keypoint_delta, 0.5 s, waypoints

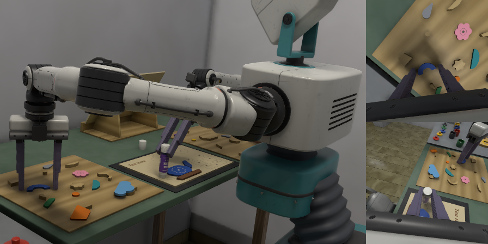R -12 383 1156, -36 69 -63, -87 0 49, 23. L -308 448 1013, 0 100 0, 96 0 29, 66. Camera 469, 2 25 97, 100 -9 0

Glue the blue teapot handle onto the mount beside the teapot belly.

R501503499478500512518500490 L501503500483501495516501504
